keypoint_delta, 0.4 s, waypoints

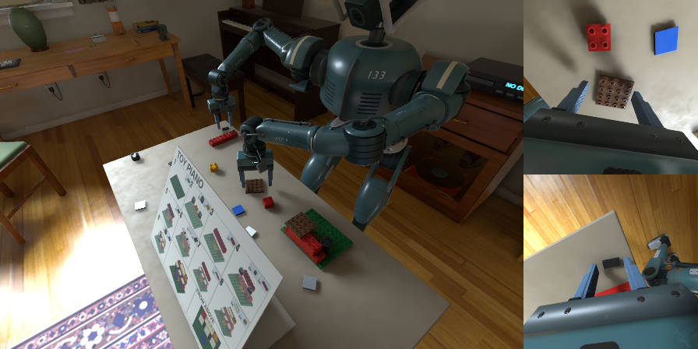R -189 607 1030, 0 100 0, 92 0 39, 46. L -38 603 639, 0 100 0, -100 0 -4, 78. Base. Camera 633, -2 66 75, 100 4 0

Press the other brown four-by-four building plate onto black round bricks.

R500500500500500500500500500 L494502506500500500500500500 B500500500
